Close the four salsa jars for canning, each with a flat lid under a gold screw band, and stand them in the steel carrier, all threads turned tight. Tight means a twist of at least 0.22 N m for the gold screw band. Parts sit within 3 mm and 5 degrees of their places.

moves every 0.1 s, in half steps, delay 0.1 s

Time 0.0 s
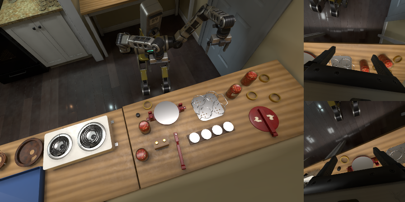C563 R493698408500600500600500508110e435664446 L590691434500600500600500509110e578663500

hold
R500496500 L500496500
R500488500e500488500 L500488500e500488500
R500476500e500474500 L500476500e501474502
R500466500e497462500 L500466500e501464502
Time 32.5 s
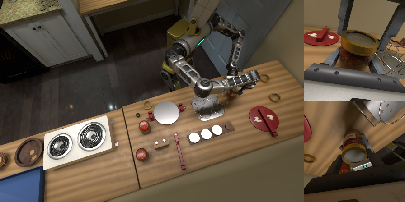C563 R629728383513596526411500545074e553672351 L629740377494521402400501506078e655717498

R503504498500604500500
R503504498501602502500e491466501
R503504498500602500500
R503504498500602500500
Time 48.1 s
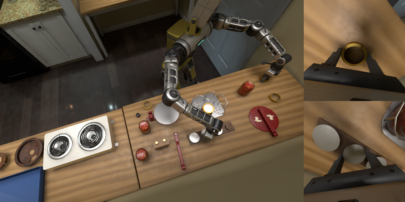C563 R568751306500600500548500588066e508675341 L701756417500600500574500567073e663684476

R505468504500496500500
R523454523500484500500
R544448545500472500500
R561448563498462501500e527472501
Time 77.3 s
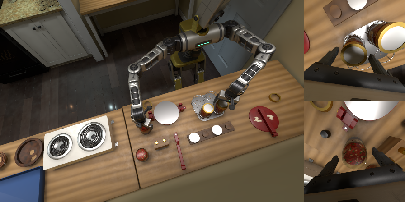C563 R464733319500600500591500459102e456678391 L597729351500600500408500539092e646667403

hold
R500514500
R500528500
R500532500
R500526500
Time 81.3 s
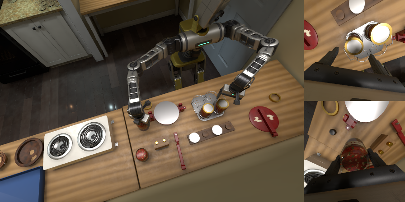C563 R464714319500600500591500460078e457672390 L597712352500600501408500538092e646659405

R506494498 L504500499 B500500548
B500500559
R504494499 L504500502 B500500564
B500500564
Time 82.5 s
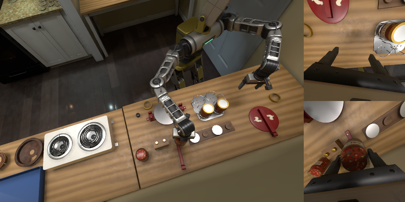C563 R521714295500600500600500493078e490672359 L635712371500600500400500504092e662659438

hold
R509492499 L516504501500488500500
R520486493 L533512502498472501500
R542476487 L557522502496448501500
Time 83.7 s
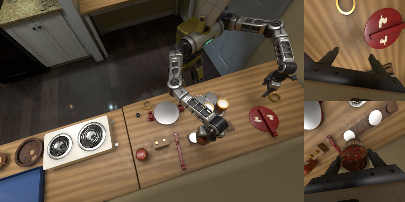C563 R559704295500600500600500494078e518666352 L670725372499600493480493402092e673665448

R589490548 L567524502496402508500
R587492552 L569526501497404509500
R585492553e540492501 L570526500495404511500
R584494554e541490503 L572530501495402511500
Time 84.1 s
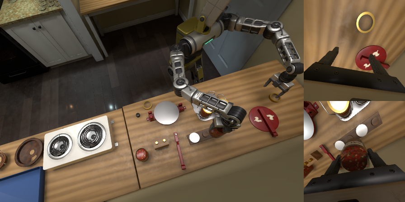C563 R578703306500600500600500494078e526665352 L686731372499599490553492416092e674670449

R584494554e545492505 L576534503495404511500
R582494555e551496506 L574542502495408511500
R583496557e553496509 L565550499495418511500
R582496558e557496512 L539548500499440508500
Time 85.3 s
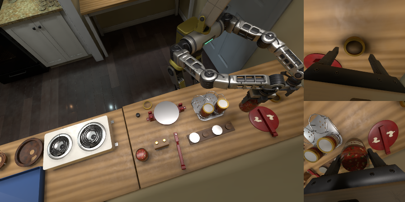C563 R632706346500600500600500494078e564665364 L705746372499599484600500496092e670681443

R548524579e533508523
R530536582
R514548580
R507560573
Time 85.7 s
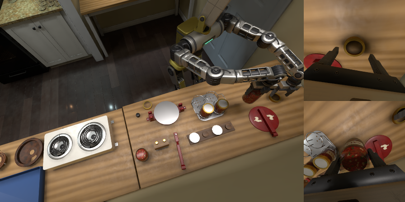C563 R641714364500600500600500494078e569669367 L705746372499599484600500496092e670681443

R503568561
R501570540
R500564517
R499546506
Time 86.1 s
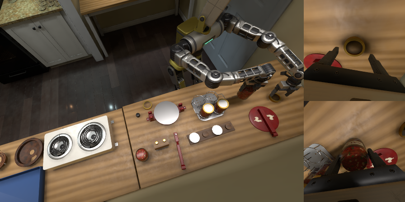C563 R642730375500600500600500494078e570677367 L705746372499599484600500496092e670681443

R498528501e499508498
R500516500
R500512500
R500512500
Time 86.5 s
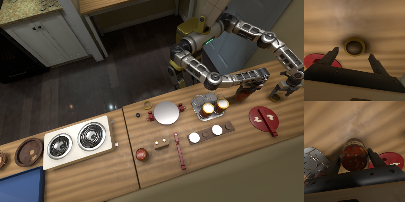C563 R642737375500600500600500494078e570680367 L705746372499599484600500496092e670681443

R500510500
hold
hold
hold
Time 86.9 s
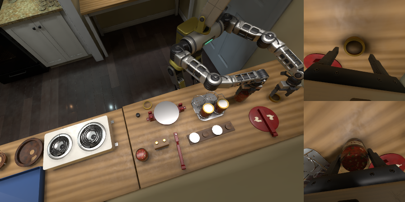C563 R642739375500600500600500494078e570681367 L705746372499599484600500496092e670681443

R500502500500500500524
hold
hold
hold
hold
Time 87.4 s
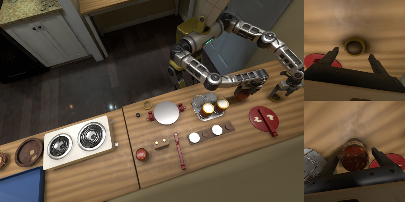C563 R642740375500600500600500494102e570681367 L705746372499599484600500496092e670682443

hold
hold
hold
L499500498
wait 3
R500484500 L499510498
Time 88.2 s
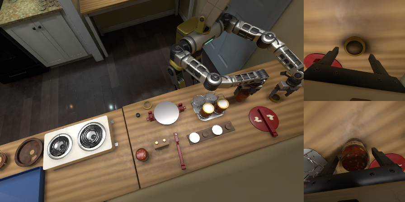C563 R642740375500600500600500494102e570681367 L705746372499599484600500496092e670682443

R500466500 L499522498
R500438500500498500500 L498534501
R494420495500494500500 L498542501
R470438467500480500500 L500534500
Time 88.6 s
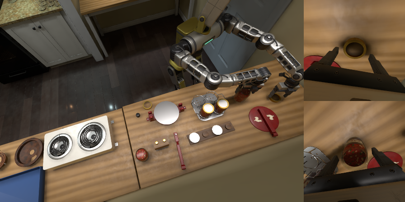C563 R642729375500600500600500495102e570675366 L705752372499599484600500496092e669686442

R445468438500464500484e445480463 L499518498
R431492422500452500500e429492457 L499508498
R427508417500444500500e428504460 L500502500500500500468
R426516415501440502500e426510467
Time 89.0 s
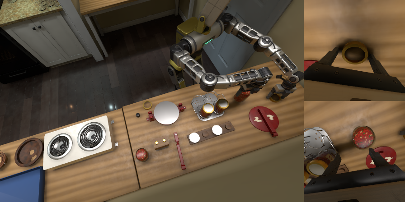C563 R629723361501600500597500525086e555673358 L705756372499599484600500496090e667687440

R426518415501438502500
R427518417500434500500
R427516417500432500500
R426518418498434501500
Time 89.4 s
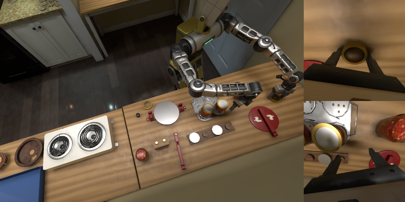C563 R615727345500600500578499562086e543675353 L705756372499599484600500496073e667688440

R427520417498436501500e445504492
R429522415500438500500
R428526418500442500500
R435536428500450500500
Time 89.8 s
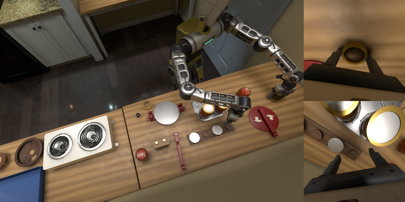C563 R597732324500600500535499594086e529678351 L705756372499599484600500496073e667688440

R449542441498458501500
R470540465498472501500
R490532490500484500500
R500518500
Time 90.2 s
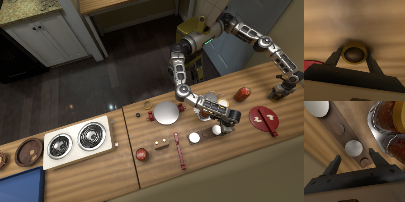C563 R587741313500600501508499600086e526682351 L705756372499599484600500496073e667688440

hold
hold
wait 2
R500508500
R500518500
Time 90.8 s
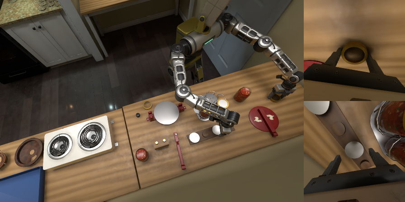C563 R587742313500600500507500600086e526683351 L705756372499599484600500496073e667688440

R502530499
R502538499e504508502
R500530500e501506502
R501516502
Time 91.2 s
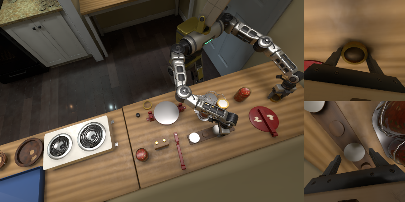C563 R588749313500600501507500600086e527685351 L705756372499599484600500496073e667687440

hold
R500502500
R499500498497500500476
hold
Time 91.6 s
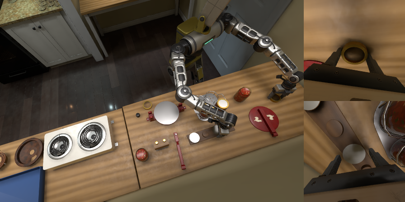C563 R588750313500600500507500600086e527686351 L705756372499599484600500496073e667688440

R500500500500500500500
hold
hold
R500500500500500500495
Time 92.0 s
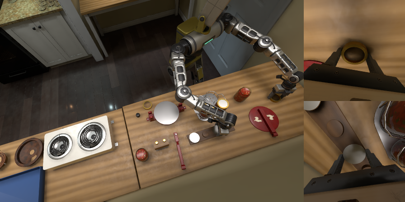C563 R588750313500600500507500600066e527686351 L705756372499599484600500496073e667688440

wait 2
R500484500500498500500
R501462502500494500500
R505430507500484500500
R508404511500472500500
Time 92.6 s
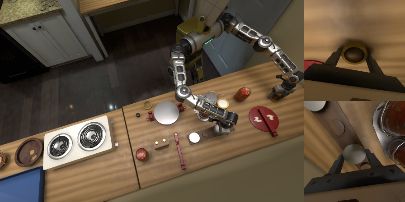C563 R588742314500600499500501600066e526682351 L705756372499599484600500496073e667688440

R511390516501462502500
R516386520501454502500e511448502
R523386530500450500500e517444503
R530392540500446500500e523446506
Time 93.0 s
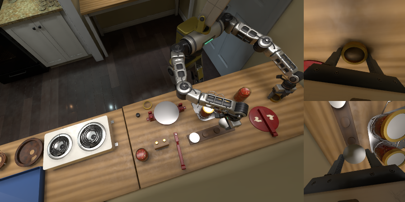C563 R592717318500600500467500594066e528671351 L705756372499599484600500496073e667687440

R543410555500444500500
R556428570500442500500
R567450582501440502500
R573468591500438500500
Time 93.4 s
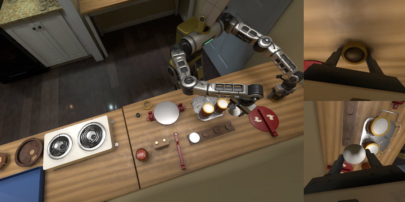C563 R604700334500600500429500570066e537663353 L705756372499599484600500496073e667687440

R574484592500440500500
R574494592500440500500e563490520
R575500594500442500500e566490525
R576502596502444499500e569492530
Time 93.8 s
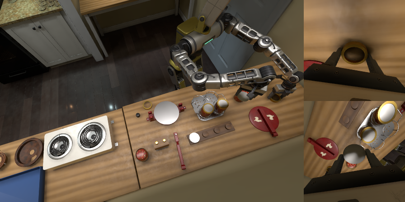C563 R620698355500600499405500531066e551661358 L705756372499599484600500496073e667688440

R575508594502448499500
R573514591500452500500
R568528584500456500500
R556542570500464500500
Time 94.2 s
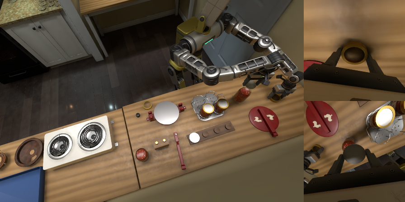C563 R636701375499600500400499493066e567662366 L705756372499599484600500496073e667688440

R533544540500476497500
R512538514500486497500
R501520502
R500506500
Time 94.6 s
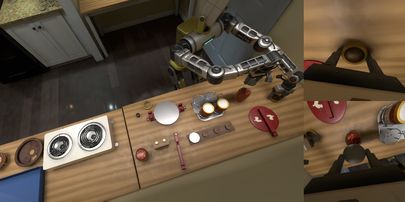C563 R641709381500600500402500480066e571667368 L705756372499599484600500496073e667688440

L500500500
hold
hold
R501510494
R502524489
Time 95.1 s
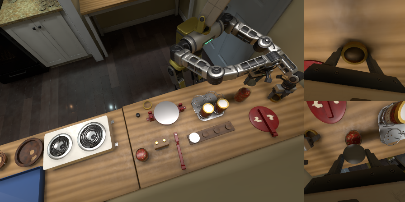C563 R641710380500600500402500481066e571667368 L705756372499599484600500496073e667688440

R504542478e499516496
R505556472e502522496
R503560481500500500500e502528496
R500554493
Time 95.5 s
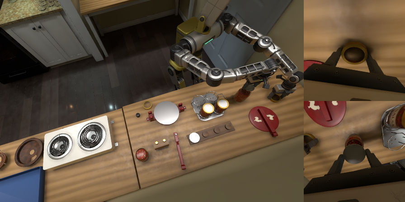C563 R642721375500600500402500481066e570672367 L705756372499599484600500496073e667688440

R499536498
R500518500
R501506502
R501502502500500500520
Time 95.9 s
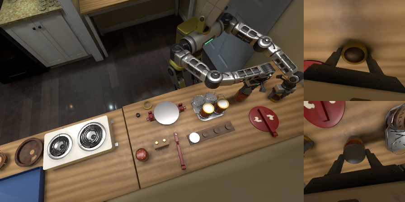C563 R642726375500600500402500481066e570675367 L705756372499599484600500496073e667688440

hold
R500500500
hold
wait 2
R500488500 L500484500500498500500
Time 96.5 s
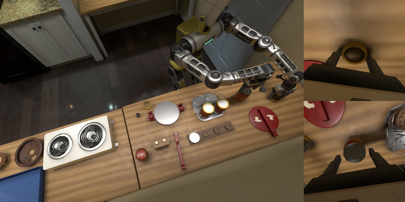C563 R642727375500600500402500481086e570675367 L705756372499599484600500496073e667688440

R500476500496498498500 L497466500500492500500
R497474502487494492500 L483454500500474500500e529454528
R495478506480490485500 L465452502500456500500e535442536
R491484508475490481524 L456450504500448500500e526442533
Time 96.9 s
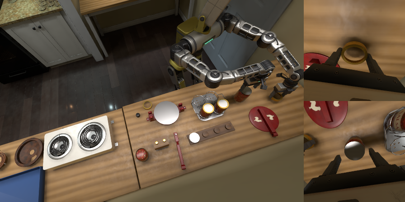C563 R641722376507599491403504476086e567671365 L701747372503599484599500515073e673678446

R488498514465488478500 L446452503501436502500
R485512517460484474500 L435454504501424502500
R485516520457482474500 L429456503500414500500
R485516520453484474500 L427458504500408500500e483444493
